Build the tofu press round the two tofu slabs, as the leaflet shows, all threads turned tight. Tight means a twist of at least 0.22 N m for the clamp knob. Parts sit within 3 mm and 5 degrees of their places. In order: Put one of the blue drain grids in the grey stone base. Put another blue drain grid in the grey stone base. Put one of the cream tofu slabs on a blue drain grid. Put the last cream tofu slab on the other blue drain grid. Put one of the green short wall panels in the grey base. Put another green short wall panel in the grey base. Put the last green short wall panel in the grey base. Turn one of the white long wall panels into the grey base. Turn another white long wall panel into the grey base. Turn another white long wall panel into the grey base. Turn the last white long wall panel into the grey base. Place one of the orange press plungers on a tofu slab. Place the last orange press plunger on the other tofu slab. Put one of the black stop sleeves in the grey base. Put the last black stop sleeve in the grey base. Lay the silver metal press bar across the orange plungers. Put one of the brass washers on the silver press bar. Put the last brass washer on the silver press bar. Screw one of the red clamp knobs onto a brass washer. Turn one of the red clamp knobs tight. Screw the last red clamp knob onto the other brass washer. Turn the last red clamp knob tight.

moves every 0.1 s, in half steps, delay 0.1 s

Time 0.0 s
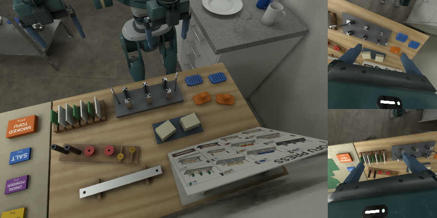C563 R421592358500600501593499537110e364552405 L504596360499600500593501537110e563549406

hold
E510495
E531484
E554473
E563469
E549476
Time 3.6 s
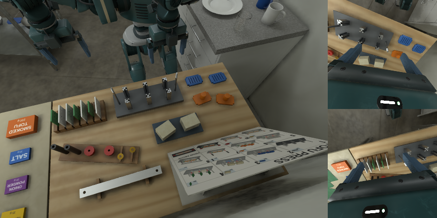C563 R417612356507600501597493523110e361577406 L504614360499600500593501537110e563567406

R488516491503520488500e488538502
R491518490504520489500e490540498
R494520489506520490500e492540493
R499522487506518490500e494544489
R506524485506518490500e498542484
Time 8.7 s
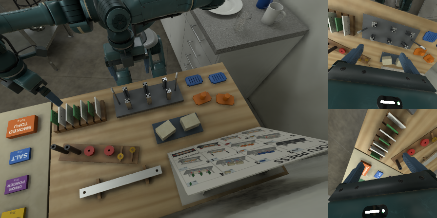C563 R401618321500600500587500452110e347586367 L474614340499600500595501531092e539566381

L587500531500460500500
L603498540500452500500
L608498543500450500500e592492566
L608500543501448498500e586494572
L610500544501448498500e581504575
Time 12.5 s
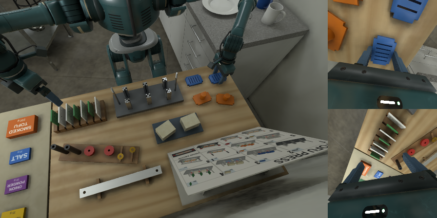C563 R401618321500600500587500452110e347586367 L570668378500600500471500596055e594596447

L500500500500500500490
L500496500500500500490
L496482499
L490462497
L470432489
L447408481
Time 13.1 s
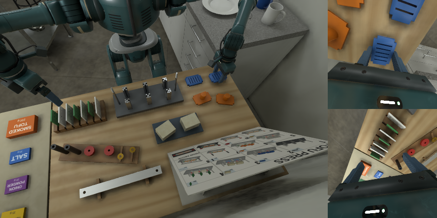C563 R401618321500600500587500452110e347586367 L568662377500600500471500596055e594594446

L429404473e493456450
L417408470e486444438
L415408470
L413410469
L405420467
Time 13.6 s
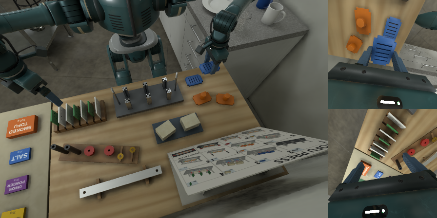C563 R401618321500600500587500452110e347586367 L547636369500600500471500596055e589580429

L398434463500502500500e452436420
L391458459
L385480457
L383494456
L385502459498502501500e423476420
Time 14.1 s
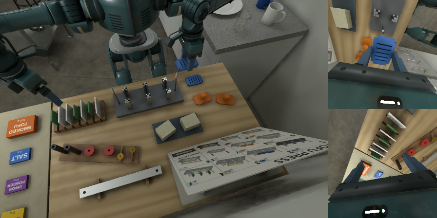C563 R401618321500600500587500452110e347586367 L517623358501600501472500596055e572567404

L393518461e423484428
L408538466e431500435
L439566474499500502500e456520450
L469586485
L490576493
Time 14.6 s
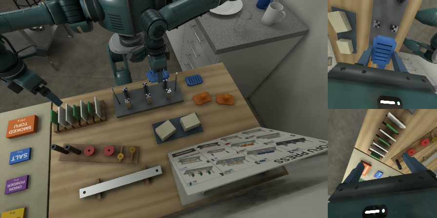C563 R401618321500600500587500452110e347586367 L493633350501600500473500596055e556568388

L499550498
L502524501
L502508501
hold
hold
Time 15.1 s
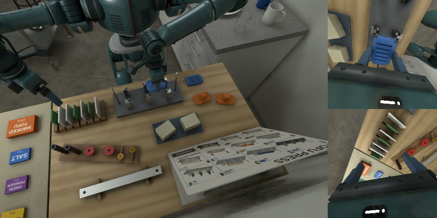C563 R401618321500600500587500452110e347586367 L493643350500600500473500596055e556572386

hold
L499502502
L501506502
L502512501501500502500
L502518501
L500520500
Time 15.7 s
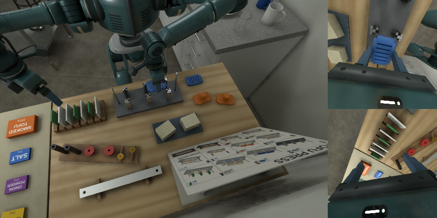C563 R401618321500600500587500452110e347586367 L493646350499600501473499596055e556573386

L500520500
L500522500
L500528500
L500538500
L500544500
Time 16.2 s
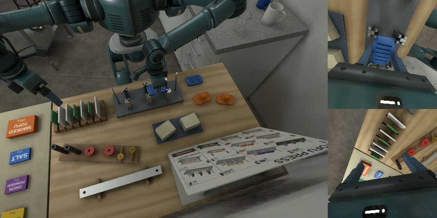C563 R401618321500600500587500452110e347586367 L493653350499600501473499596055e556577384

L500546500
L500540500e492512491
L500528500
L500518500500500500510
L500510500500500500509
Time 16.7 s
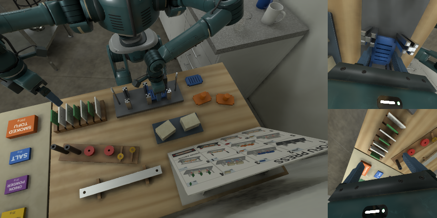C563 R401618321500600500587500452110e347586367 L493663350499600501473499596055e555581382

hold
hold
L500496500
L500484500
L500466500500500500510
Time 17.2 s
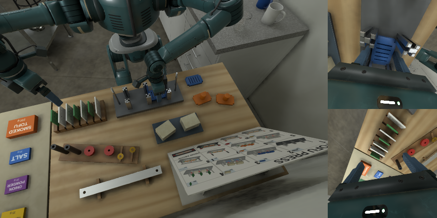C563 R401618321500600500587500452110e347586367 L493662350499600501473499596064e555580382

L505436504
L514414508
L538416519
L564432533
L585458543
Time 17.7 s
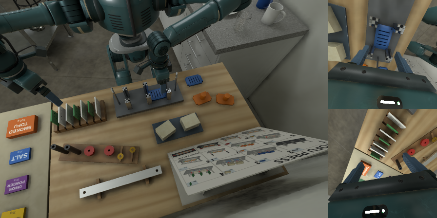C563 R401618321500600500587500452110e347586367 L501642354499600500473499596074e564572392

L600482549501500498500e578498585
L606496551e574508592
L604502550e571522595
L602516550e564534597
L598532549e554542594
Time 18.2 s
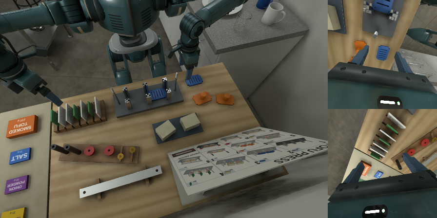C563 R401618321500600500587500452110e347586367 L529641368499600500473500596074e584576418

L580556539501500498500e539548574
L557574527e524544546
L532566513
L511542505
L502520501
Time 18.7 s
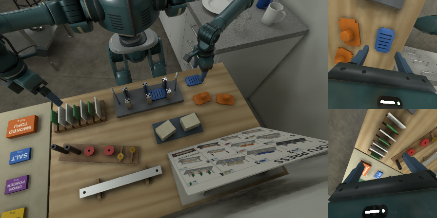C563 R401618321500600500587500452110e347586367 L542656374500600500473500596074e591586430

hold
hold
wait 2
L499506502
L501512504500502500500
L501524504
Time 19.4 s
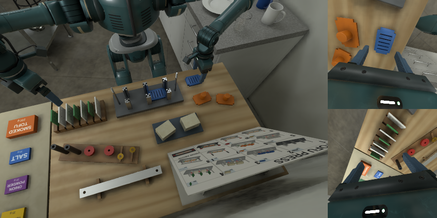C563 R401618321500600500587500452110e347586367 L543658375500600500473500596074e591587430

L499534502
L498538499
L500536500
L500528500
L500516500500500500460
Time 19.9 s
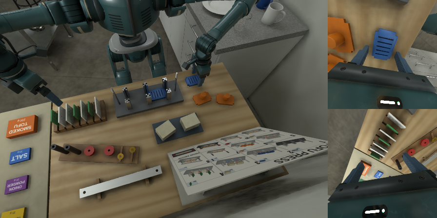C563 R401618321500600500587500452110e347586367 L542667375500600500474500596074e591590428

L500506500500500500460
L500502500500500500460
L500500500500500500460
L500500500500500500460
L500500500498500499490
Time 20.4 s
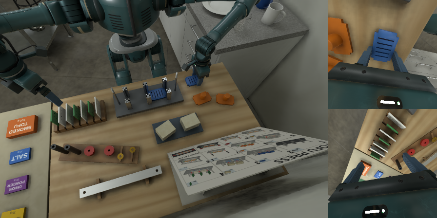C563 R401618321500600500587500452110e347586367 L542668375500600500474500596055e591590427

L500496500498500499490
L500482500500500500490
L500460500e501482511
L500426500e498472514
L494396498e496464513
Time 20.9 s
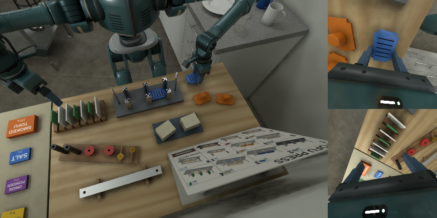C563 R401618321500600500587500452110e347586367 L542659375500600499474501596055e591587430

L476384491e488454492
L454384481e476442466
L432396470e463436442
L413412463e449434425
L399438455e435440413
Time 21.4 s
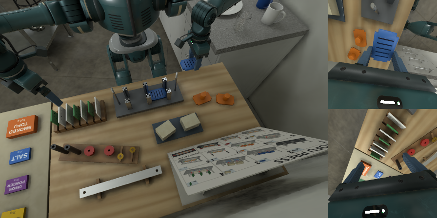C563 R401618321500600500587500452110e347586367 L528629369500600500474500596055e583571419

L388464449e426450408
L384484448499498502500e418464408
L384500448e413476413
L386522449e410492416
L391544452e408508422
